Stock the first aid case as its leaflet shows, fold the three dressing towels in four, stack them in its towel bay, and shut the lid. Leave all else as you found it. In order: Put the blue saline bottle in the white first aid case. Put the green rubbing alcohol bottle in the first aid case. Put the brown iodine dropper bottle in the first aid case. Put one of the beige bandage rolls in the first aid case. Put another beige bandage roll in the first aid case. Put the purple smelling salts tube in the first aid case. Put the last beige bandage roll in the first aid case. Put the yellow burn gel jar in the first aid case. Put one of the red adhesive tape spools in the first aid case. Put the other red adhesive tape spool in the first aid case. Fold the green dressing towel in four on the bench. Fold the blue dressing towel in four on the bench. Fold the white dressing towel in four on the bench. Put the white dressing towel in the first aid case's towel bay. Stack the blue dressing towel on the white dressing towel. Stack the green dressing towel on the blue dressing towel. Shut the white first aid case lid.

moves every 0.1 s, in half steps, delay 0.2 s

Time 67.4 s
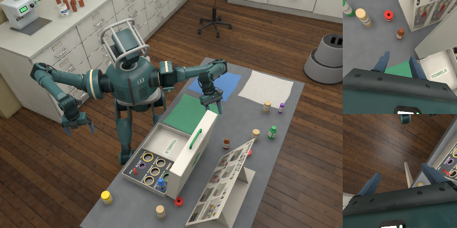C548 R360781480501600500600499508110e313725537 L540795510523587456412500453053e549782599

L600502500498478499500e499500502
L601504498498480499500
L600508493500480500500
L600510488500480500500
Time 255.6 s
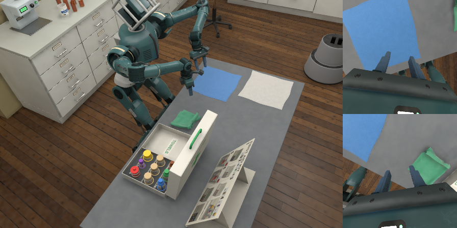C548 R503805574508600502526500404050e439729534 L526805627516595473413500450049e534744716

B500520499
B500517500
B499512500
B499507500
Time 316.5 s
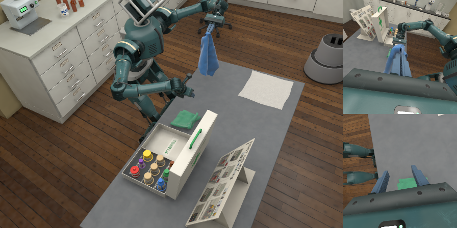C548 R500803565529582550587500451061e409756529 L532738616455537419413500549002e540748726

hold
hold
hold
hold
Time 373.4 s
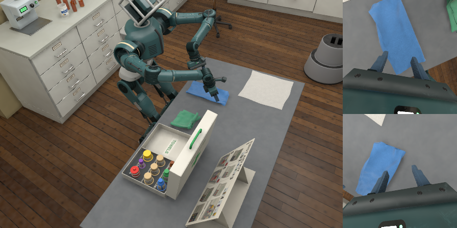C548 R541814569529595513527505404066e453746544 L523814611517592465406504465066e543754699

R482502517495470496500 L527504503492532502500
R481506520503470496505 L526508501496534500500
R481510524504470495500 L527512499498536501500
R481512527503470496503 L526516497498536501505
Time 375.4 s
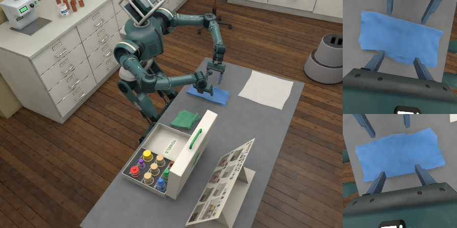C548 R528823587521590537587500451079e448756539 L540824609476587458413500549079e543767706

R501524506507500496500 L485526477495500503500
R502524503503500498500 L489524485
R501524502 L494522494
R498522501e506504503 L499520498
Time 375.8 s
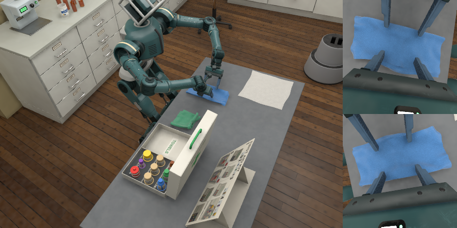C548 R528829588524588542587500451079e447760539 L536830603474585454413499549079e542771703

R498520501 L500518500
R500514500 L500514500
R500512500 L500510500
L500506500
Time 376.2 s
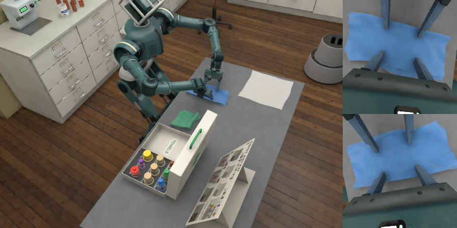C548 R528834589524587542587500451079e448762539 L536834603474585454413500549079e542774702

hold
L500506500500500500500
hold
R500506500500500500493 L500506500500500500493
L500508500
R500508500
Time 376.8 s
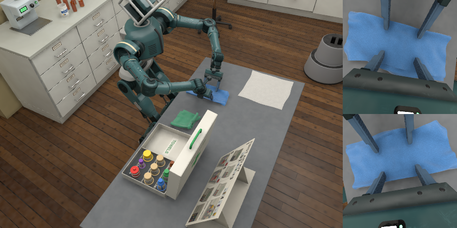C548 R528834589524587542587499451079e448762539 L536834603474585454413500549079e542774702

hold
R499508498499500503493 L500508500502500499493
hold
hold
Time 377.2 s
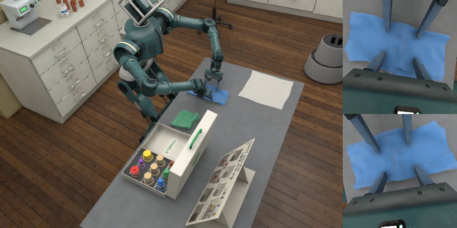C548 R529834589525587542587499451072e448763539 L536834603474585454413500549072e542774702

hold
L501508502500500500500
hold
hold
hold
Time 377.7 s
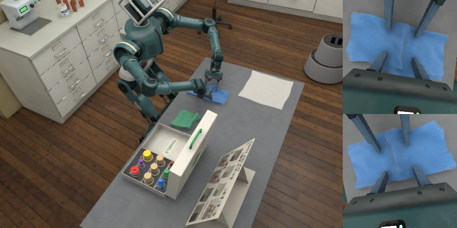C548 R529834589524587542587500451066e448763539 L536834603474584453413500549065e542774702

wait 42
R499508498500500500492 L501508502502500499492
hold
hold
hold
R498508501499500503492 L500508500500500500492
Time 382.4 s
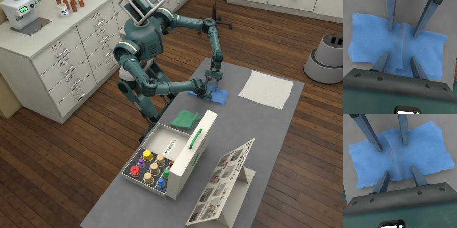C548 R529834589525587542587499451058e448763539 L536834603474585454413500549057e542774702

hold
R499508498
L501508502502500499500
R499508498500500500493 L501508502502500499493
hold
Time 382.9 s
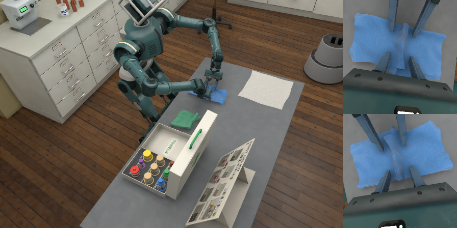C548 R529834589524587542587500451050e448763539 L536834603474584453413500549049e542774702

hold
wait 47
R499508498499500503492 L501508502502500499492
hold
hold
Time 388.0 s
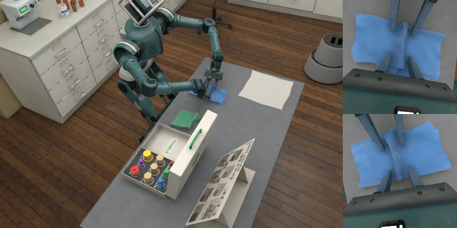C548 R529834589525587542587499451043e448763539 L536834603474584453413500549043e542774702

hold
R498508501500498500492 L500508500500500500492
hold
L501508502
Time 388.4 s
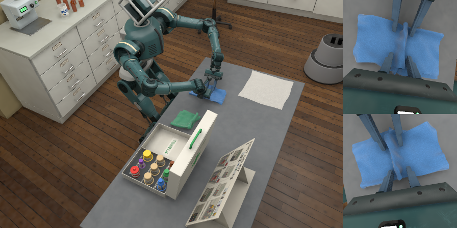C548 R529834588524587542587499451031e448763539 L536834603474585453413500549031e542774702

hold
R499508498499500503492 L501508502502500499492
hold
hold
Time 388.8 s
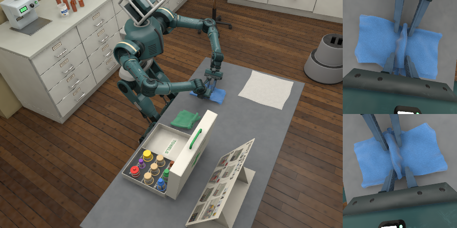C548 R529834589524587543587499451020e448763539 L536834603474584453413500549020e542774702

hold
R497508499500500500493 L501508502503500501493
hold
R499508498499500503497
hold
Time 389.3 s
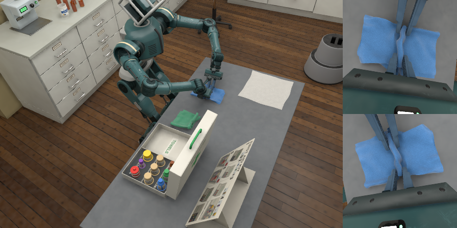C548 R528834589525587543587499451013e448763539 L536834603474585453413500549014e542774702

R499508498498500501496 L501508502500500500493
hold
R498508497
hold
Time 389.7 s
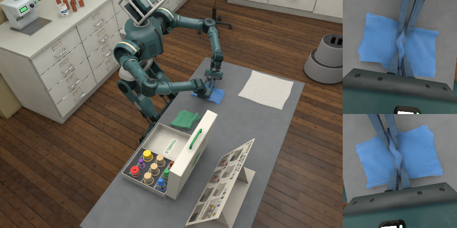C548 R528834589524587542587499451007e448763539 L536834603474584453413500549005e542774702

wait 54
R498500497 L502500503
R498490497 L502490503
R501476497 L501476502
R501464497 L501466502
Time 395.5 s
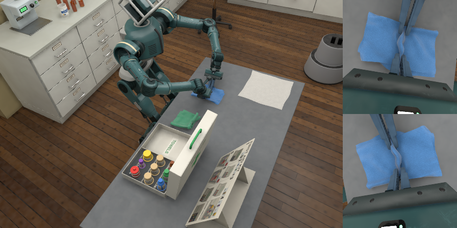C548 R528833589524587542587500451007e448763539 L536834603474584453413500549005e542774702

R499462498 L501462502
R500464500 L501462502
R500470500 L501470502
R502476499 L501478502
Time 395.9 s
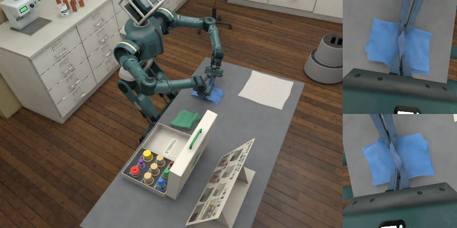C548 R528827588524587542587500451006e447759539 L536828603474585453413500549005e542771703

R499490498 L501490502
R499498498
hold
hold
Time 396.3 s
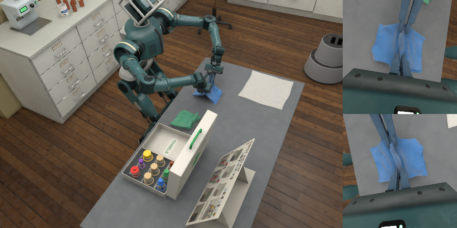C548 R528822588524588542587500451006e446757538 L537822604474584453413500549005e543769704

R502486499 L500486500501502497500
R502470499499500498500 L502470499
R502452499498500497500 L504454500498500497500
R503442496498500497500 L503442498498500497500
R506436490498500497500e490468499 L505436493498500497500
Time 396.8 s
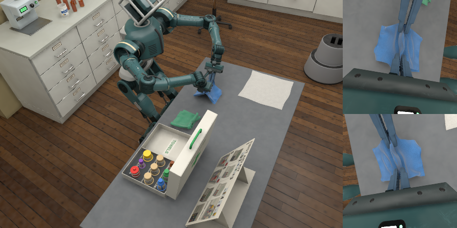C548 R529817588525587542587499451006e445755538 L537818603475585453413501549005e543766704

R505440481497500495500e488464500 L506440485497500495500e501464490
R507454464493500488500e477480492 L508454466493500488500
R509472447487500482500e470492487 L510470448489500481500
R510488437487500482500 L512486440488500479500
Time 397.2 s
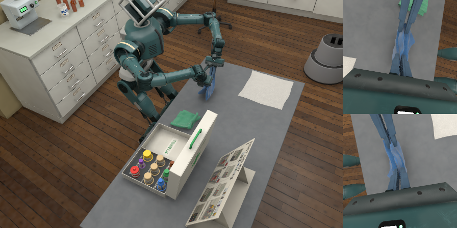C548 R530805586528587540587495451006e444749538 L538806602477584451413505549005e543761703

R512494436489500481500 L513496438489500481500
R510498437489502481500 L511498439490500483500
R509498438490502483500 L510498440490498483500
R507498450490500487500 L509498451491498484500
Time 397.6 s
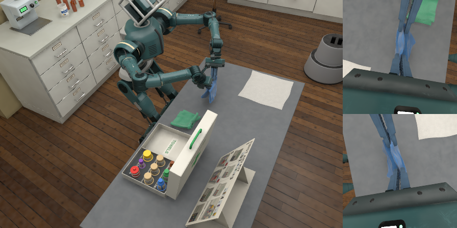C548 R533801572541585533585477452006e436749534 L541802587490582444415523548005e542757692

R505500465492500491500 L508500466493500488500
R503500480496500493500 L505502484
L502502495
hold
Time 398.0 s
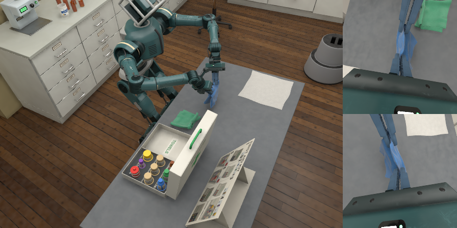C548 R534801562549582528582466454006e432751533 L542801578499580440418534546005e540757686

hold
hold
hold
hold
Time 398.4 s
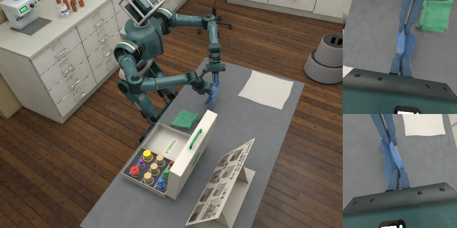C548 R534801562550582528582465454006e432751533 L542801577499580439418534546005e540757686

hold
hold
hold
hold
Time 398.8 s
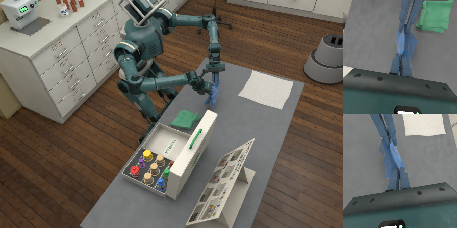C548 R534801562550582528582466454006e432751533 L542802577499579439418534546005e540757686

hold
hold
hold
hold
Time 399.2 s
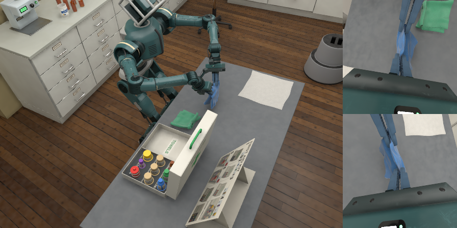C548 R534801562550582528582466454006e432751533 L542802577499580439418534546005e540757686

hold
hold
hold
hold
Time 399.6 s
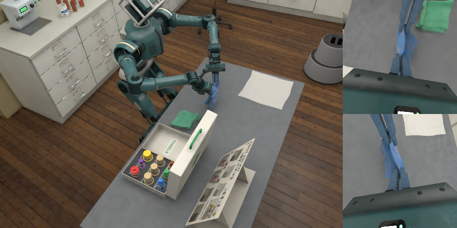C548 R534801562550582528582466454006e432751533 L542802577499580439418534546005e540757686

R495506503497500499500 L494506506500500496500
R488514507495502496500 L487514510498500492500
R480522509495502491500 L481522511495500491500
R473528513494500490500 L474530515495500491500
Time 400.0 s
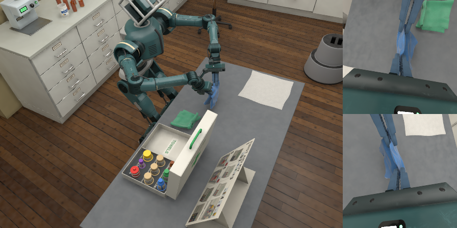C548 R533802563551582527582465455006e431751533 L541803578500579439419536546005e541757687

R466532517494500490500 L469532518495500491500
R465530520495500491500 L466530521495500491500
R462530522496500493500e469504494 L463530523495500491500
R462530522496500493500e473502497 L460530523496500493500
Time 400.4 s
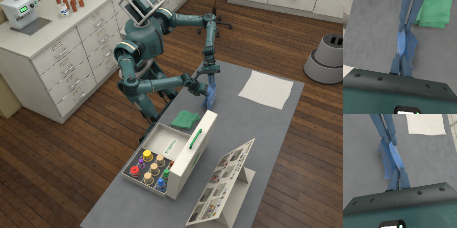C548 R528807565556579524579457455006e425753531 L536808581505577436421542545005e542758690

R461530520494500494500 L462530522496500493500
R462530522494500494500 L463530523496498493500
R462530522496500493500 L463530523496498493500
R459532521496500493500 L462532522498500492500
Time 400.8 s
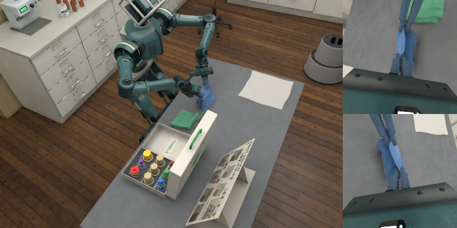C548 R518815571561576521576451457006e417755530 L527815586510574433424549543005e542763694

R461532520496500493500 L462532522498500492500
R462532522493500492500 L463532523495500491500e498530508
R463530521493500492500 L466530521495500491500e496530505
R464530518496502493500 L465528520496500493500e495534503
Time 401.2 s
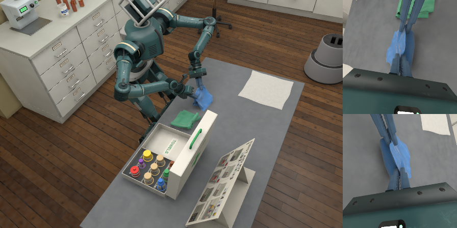C548 R510822576565573519573445459006e410760529 L518822591514571431427554541005e542770696

R468528516496500493500 L467528519497500495500e495534503
R471524514495500496500 L472524516497500495500e494530501
R476520511496500497500 L477520513497500495500e494526501
R483514507498500497500 L484514512e496516500
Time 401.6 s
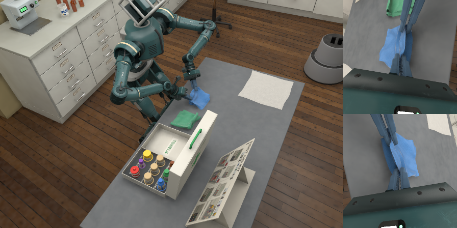C548 R502828580570570517570440461006e405766530 L510829595518568429430560539005e541777696

R493508504 L492508507
hold
hold
hold
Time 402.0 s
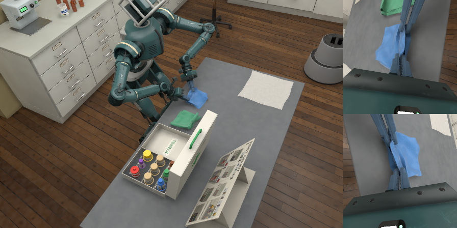C548 R499830582571569516568438461006e403767530 L507831597519567428431561539005e540780697

R501490497 L503490498
R504480495 L505480497
R509468495 L510468497
R514460492 L513462495
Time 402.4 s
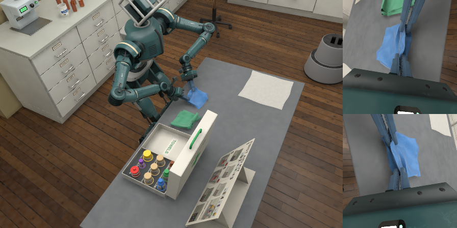C548 R500828581571569516569438461006e403766530 L508829597519567428431561539005e540778696

R521458488 L521460488
R528462484 L528462484
R533466481e520478498 L534466483
R537470479e521478497 L535470480
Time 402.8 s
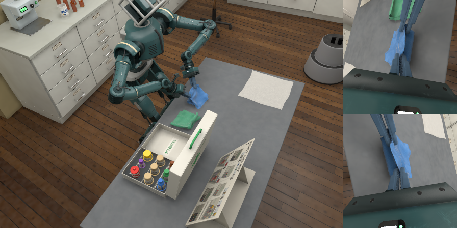C548 R503821579571569516569438461006e404763530 L512822595519567428431561539005e541774696

R535472480e521480500 L535472480e501484497
R530476481e518482499 L531476482e503472496
R525478484 L527480487499500498500
R521484488 L519484489
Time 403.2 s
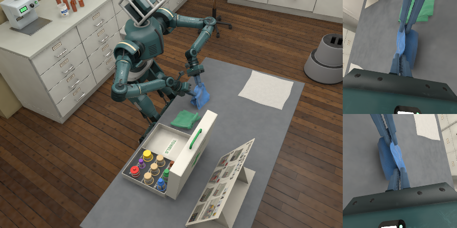C548 R512814575570569516569439461006e409758529 L520815590519567428431561539005e542766696

R510492494 L509492495
hold
hold
hold
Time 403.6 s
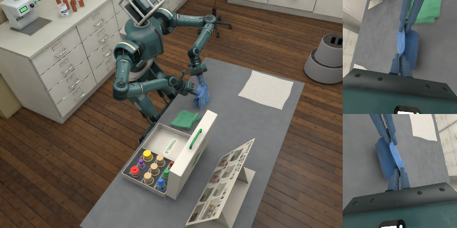C548 R514812573571569516569438462006e411756529 L523812589519567428431562538005e542764696

hold
hold
R499502498
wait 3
R501488497502500508500 L503490501504500507500
R503476498506500515500 L504480500506500515500
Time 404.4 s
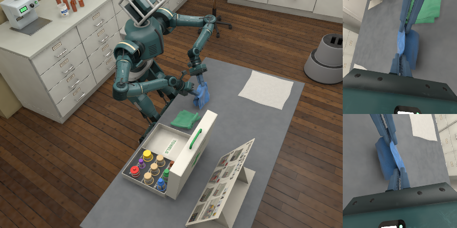C548 R514812573571569516569438462006e411757529 L522812589520566428431562538005e542764696

R507462496508502523500 L508466498507502524500
R507454496508502530500 L508460498508502530500
R508446498509500532500 L508456498510502534500
R507448501508500535500 L505456497510502534500
